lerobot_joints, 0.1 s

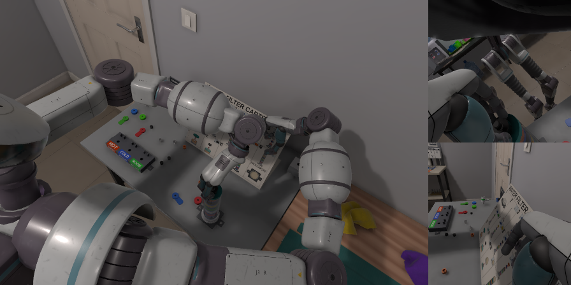R joints 47 62 -16 92 106 -84 -23, 615 -420 244, -33 33 -88, 70 71 0, 39, tips 22 17 145, 22 98 146, 9 54 93. L joints 104 -13 -92 84 123 -99 -104, 376 -306 252, -4 1 -100, 91 -40 -4, 23, tips 24 -37 152, 34 -80 154, 9 -81 155. Torso joints 502. Base. Camera -24 -402 1063, 57 15 -81, 31 -95 4
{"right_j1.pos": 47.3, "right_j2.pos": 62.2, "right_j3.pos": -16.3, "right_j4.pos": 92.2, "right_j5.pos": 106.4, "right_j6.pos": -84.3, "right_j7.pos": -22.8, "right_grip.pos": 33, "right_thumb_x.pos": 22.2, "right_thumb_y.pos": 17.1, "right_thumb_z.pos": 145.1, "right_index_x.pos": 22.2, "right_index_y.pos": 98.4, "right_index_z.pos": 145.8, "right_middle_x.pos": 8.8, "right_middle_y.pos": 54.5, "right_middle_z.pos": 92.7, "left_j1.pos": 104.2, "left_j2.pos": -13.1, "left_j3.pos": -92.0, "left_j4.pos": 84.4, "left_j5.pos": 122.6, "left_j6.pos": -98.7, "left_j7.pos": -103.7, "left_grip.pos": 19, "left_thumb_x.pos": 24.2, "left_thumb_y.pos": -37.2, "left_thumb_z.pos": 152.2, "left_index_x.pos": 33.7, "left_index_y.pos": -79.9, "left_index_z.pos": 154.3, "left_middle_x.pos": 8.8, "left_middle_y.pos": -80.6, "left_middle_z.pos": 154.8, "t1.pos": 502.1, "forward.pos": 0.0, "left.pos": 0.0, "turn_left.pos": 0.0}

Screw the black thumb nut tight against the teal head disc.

{"right_j1.pos": 47.5, "right_j2.pos": 62.2, "right_j3.pos": -16.3, "right_j4.pos": 92.4, "right_j5.pos": 106.5, "right_j6.pos": -84.2, "right_j7.pos": -22.6, "right_grip.pos": 33, "right_thumb_x.pos": 22.1, "right_thumb_y.pos": 17.0, "right_thumb_z.pos": 145.1, "right_index_x.pos": 22.2, "right_index_y.pos": 98.6, "right_index_z.pos": 145.9, "right_middle_x.pos": 8.8, "right_middle_y.pos": 54.6, "right_middle_z.pos": 92.3, "left_j1.pos": 105.4, "left_j2.pos": -16.9, "left_j3.pos": -93.2, "left_j4.pos": 82.4, "left_j5.pos": 120.9, "left_j6.pos": -106.5, "left_j7.pos": -115.2, "left_grip.pos": 7, "left_thumb_x.pos": 22.7, "left_thumb_y.pos": -60.4, "left_thumb_z.pos": 144.4, "left_index_x.pos": 31.6, "left_index_y.pos": -66.6, "left_index_z.pos": 150.1, "left_middle_x.pos": 8.3, "left_middle_y.pos": -66.7, "left_middle_z.pos": 149.1, "t1.pos": 500.8, "forward.pos": 0.0, "left.pos": 0.1, "turn_left.pos": 0.0}
